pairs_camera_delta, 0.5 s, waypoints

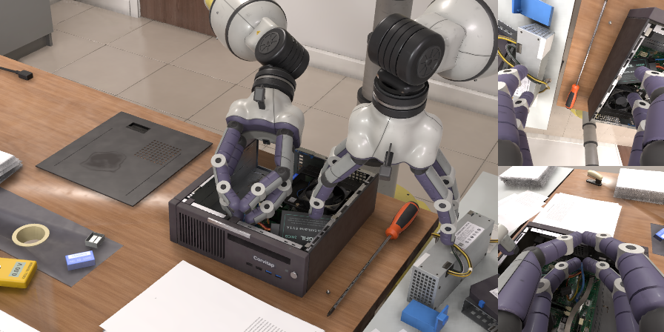R -8 74 1400, -22 88 -41, -97 -15 20, 0, tips 29 -8 236, 29 12 236, -29 15 236, -29 -12 236. L 239 77 1351, 2 74 67, -96 -18 23, 202, tips 30 115 234, 29 -115 234, -29 -116 235, -29 115 235. Camera 930, 2 -84 -55

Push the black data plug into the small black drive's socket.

R: position x=+4 y=-8 z=+5 rotation rx=-3.4 ry=-0.8 rz=+0.4 thumb thumb_x=+0 thumb_y=+14 thumb_z=-6 index index_x=+0 index_y=-22 index_z=-10 middle middle_x=+0 middle_y=-21 middle_z=-9 ring ring_x=+0 ring_y=+21 ring_z=-10 | L: position x=+0 y=+0 z=+0 grip=-1 thumb thumb_x=+0 thumb_y=+0 thumb_z=+0 index index_x=+0 index_y=+0 index_z=+0 middle middle_x=+0 middle_y=+0 middle_z=+0 ring ring_x=+0 ring_y=+0 ring_z=+0
